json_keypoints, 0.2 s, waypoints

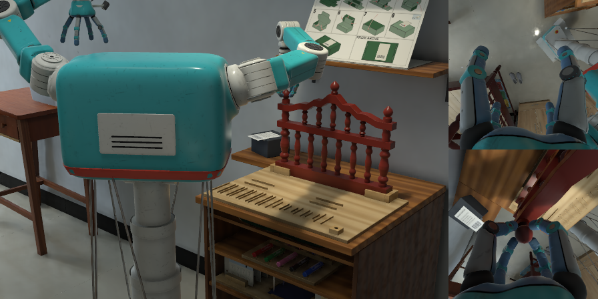R 590 -355 305, -3 1 -100, -71 71 2, 30, tips 0 -21 123, 22 0 123, 0 23 123, -22 0 123. L 439 312 505, 0 0 -100, 0 -100 0, 126, tips 0 73 123, 73 0 123, 0 -73 123, -73 0 123. Base. Camera -1501 -368 746, 95 11 -30, 11 -99 -1
{"right": {"points": [593.4, -355.3, 424.5, 608.1, -372.6, 304.0, 572.5, -336.8, 305.1], "thumb": [0.0, -21.2, 122.9], "index": [21.7, 0.0, 123.1], "middle": [0.0, 22.7, 123.2], "ring": [-21.8, 0.0, 123.0]}, "left": {"points": [439.8, 312.1, 624.5, 439.4, 238.8, 504.6, 439.5, 384.9, 504.4], "thumb": [0.0, 72.7, 123.1], "index": [72.8, 0.0, 123.1], "middle": [0.0, -72.8, 123.1], "ring": [-72.8, 0.0, 123.1]}, "base": [0.0, 0.0, 0.000]}

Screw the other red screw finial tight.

{"right": {"points": [592.8, -354.9, 424.2, 597.8, -368.5, 304.1, 582.6, -340.4, 304.5], "thumb": [0.0, -13.3, 119.8], "index": [9.1, 0.0, 117.8], "middle": [0.0, 9.8, 117.8], "ring": [-9.8, 0.0, 118.4]}, "left": {"points": [439.5, 311.6, 624.9, 439.4, 238.6, 504.9, 439.6, 384.7, 504.9]}, "base": [0.0, -0.1, 0.000]}
